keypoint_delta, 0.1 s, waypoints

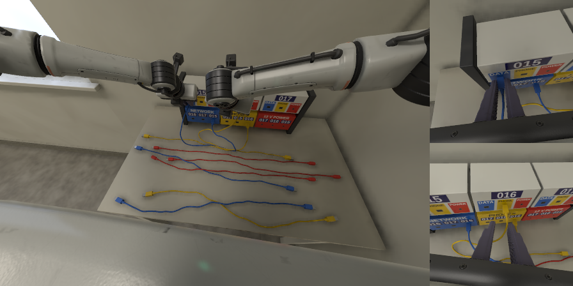R 75 364 424, 24 74 62, 93 0 -37, 27. L -115 402 510, 7 79 61, 99 0 -12, 15. Base. Camera 577, 0 81 59, 100 0 0

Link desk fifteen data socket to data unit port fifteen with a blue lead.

R500499500 L500500499512500498488500501 B499500500
